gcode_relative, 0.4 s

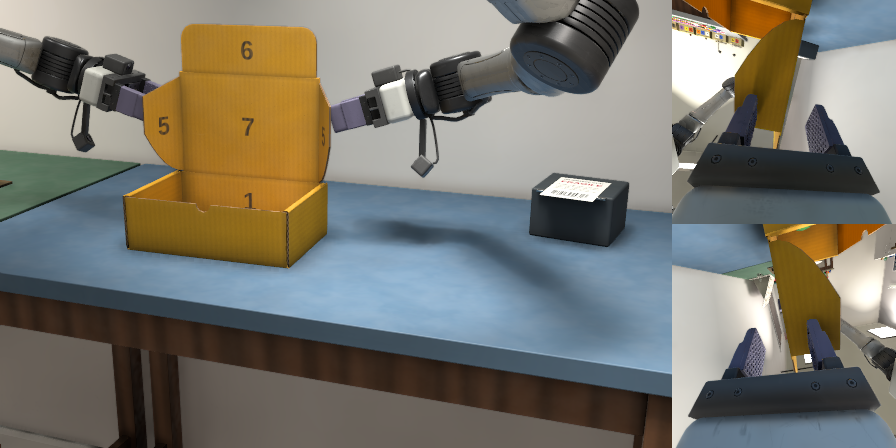R 479 -132 184, -5 95 -31, -100 -4 4, 54. L 461 173 183, 3 -95 -31, 100 4 -3, 61. Base. Camera -712 -551 413, 90 33 -30, 34 -94 0

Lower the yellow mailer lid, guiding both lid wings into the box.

T1 G91 G1 X-6.0 Y30.7 Z0.4 A0.0 B0.0 C0.6 S52.9
T2 G91 G1 X-3.5 Y-31.0 Z0.2 A0.0 B0.0 C0.0 S52.7
